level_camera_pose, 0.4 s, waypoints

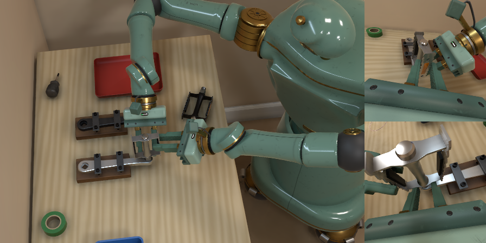R -126 1372 881, 4 72 -69, -100 -1 -6, 26. L -89 1314 872, -90 38 23, 25 -1 97, 22. Camera 2216, -2 81 58, 100 2 0
R469843470504572431400499494026 L478828468410538523525499597022

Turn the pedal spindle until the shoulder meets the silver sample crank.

R469843469503572431400499496011 L478829468410538523525499597020
